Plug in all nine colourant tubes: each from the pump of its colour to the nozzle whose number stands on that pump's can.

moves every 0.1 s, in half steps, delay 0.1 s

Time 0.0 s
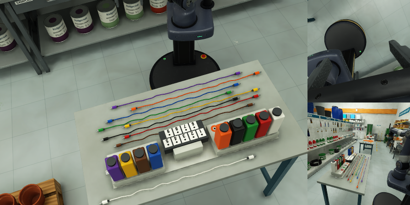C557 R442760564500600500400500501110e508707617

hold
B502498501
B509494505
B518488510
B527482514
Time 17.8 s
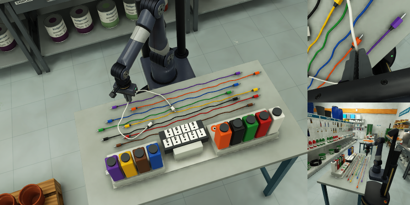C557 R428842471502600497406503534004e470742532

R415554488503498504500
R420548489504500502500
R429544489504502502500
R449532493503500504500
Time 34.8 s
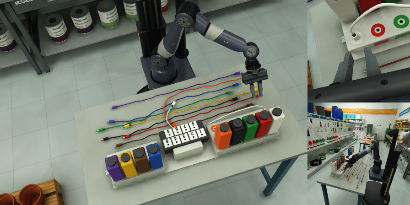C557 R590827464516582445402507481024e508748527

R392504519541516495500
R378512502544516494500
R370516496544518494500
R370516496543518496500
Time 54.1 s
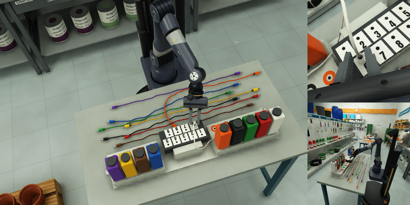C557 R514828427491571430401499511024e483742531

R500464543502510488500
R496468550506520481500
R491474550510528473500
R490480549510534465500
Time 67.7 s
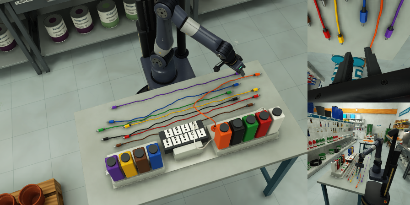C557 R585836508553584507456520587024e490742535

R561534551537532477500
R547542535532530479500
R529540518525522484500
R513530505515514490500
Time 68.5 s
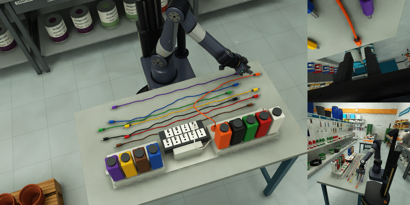C557 R597846516569571514480500598024e501745531

R508510502
R521520502
R536530506500502500500
R542536507501504498500
R536538506
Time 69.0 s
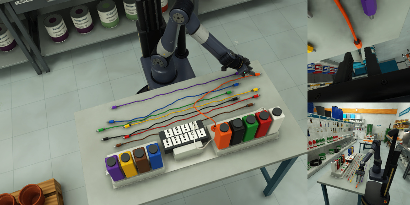C557 R602850517569571513481500598024e507747530

R525530504500502500500
R512520502
R506512501
R502506501
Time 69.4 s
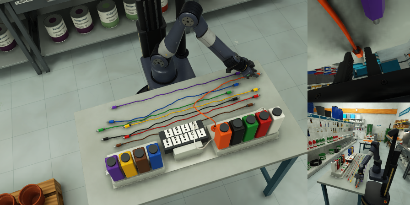C557 R608858518569571513482500598024e517752528

hold
hold
R500500500500500500476
hold
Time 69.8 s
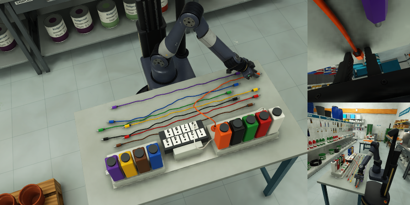C557 R608858518569571513482500598019e517752528

hold
R498500499
hold
hold
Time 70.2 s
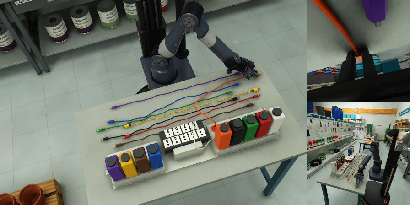C557 R609858518570571513482500598015e517752528

R496488500
R492474498
R486450492497498501500
R476432482494494503500
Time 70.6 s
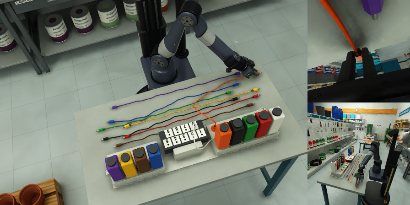C557 R607853518569571512482501598015e512749529

R463416468486490509500
R452412454478486515500
R443410442472484519500
R439412435469482520500
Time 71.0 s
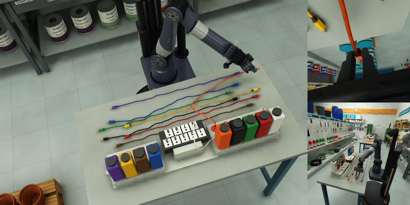C557 R597834508561579508472513595015e496744533

R439408433466480520500
R439408433466480520500
R439410433468482521500
R439406433468482521500
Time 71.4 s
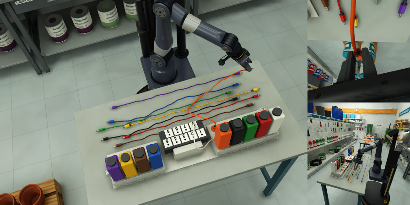C557 R584815494548587495456530585015e485742537

R439406433468480521500
R439408433469480520500
R439408433468480521500
R437408432468478521500
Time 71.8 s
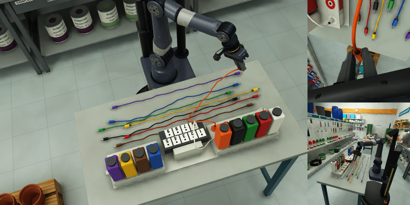C557 R571794479537591479440540569015e480741539

R432414429468478521500
R425422428466480520500
R416428425466480520500
R409434424468478521500
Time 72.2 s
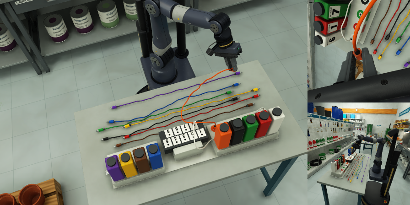C557 R555777464528588462424544548015e477741541

R409438424468480521500
R408440423466480520500
R408440423466480520500
R409438424465480522500
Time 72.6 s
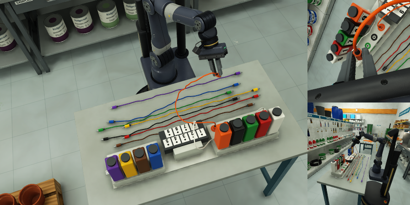C557 R535764447522581445413541526015e475741544

R410438422467480523500
R410438422468480521500
R410438422466480520500
R413438426466480520500
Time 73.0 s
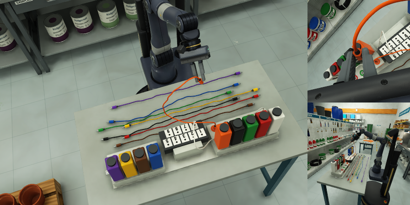C557 R518752433519570431405532506015e475741545

R411438425466480520500
R411438425469480520500
R413438426469480520500
R421446428469482520500
